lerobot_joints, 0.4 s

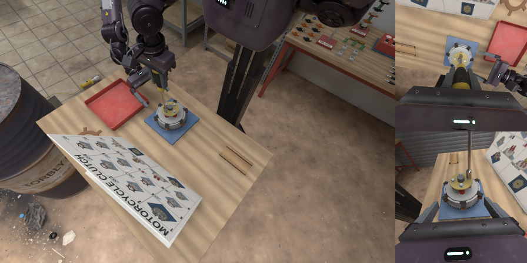R joints 73 74 -124 107 -15 33 -149, 337 -178 936, 1 84 -54, 100 -1 0, 110. L joints 137 -12 -126 104 -33 34 -143, 367 -92 1107, -1 -1 -100, 13 -99 1, 29. Torso joints 862. Base. Camera 611 255 1539, -38 -28 -88, -65 76 4
{"right_j1.pos": 73.4, "right_j2.pos": 74.0, "right_j3.pos": -124.4, "right_j4.pos": 107.0, "right_j5.pos": -14.5, "right_j6.pos": 33.4, "right_j7.pos": -148.8, "right_grip.pos": 100, "left_j1.pos": 136.6, "left_j2.pos": -12.3, "left_j3.pos": -126.1, "left_j4.pos": 104.4, "left_j5.pos": -33.0, "left_j6.pos": 34.0, "left_j7.pos": -142.8, "left_grip.pos": 27, "t1.pos": 861.7, "forward.pos": 0.0, "left.pos": 0.0, "turn_left.pos": 0.0}

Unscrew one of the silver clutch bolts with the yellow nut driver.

{"right_j1.pos": 73.4, "right_j2.pos": 74.0, "right_j3.pos": -124.4, "right_j4.pos": 107.1, "right_j5.pos": -14.5, "right_j6.pos": 33.4, "right_j7.pos": -148.7, "right_grip.pos": 100, "left_j1.pos": 135.5, "left_j2.pos": -11.8, "left_j3.pos": -125.4, "left_j4.pos": 104.4, "left_j5.pos": -34.7, "left_j6.pos": 33.2, "left_j7.pos": -137.5, "left_grip.pos": 0, "t1.pos": 861.7, "forward.pos": 0.0, "left.pos": 0.1, "turn_left.pos": 0.0}
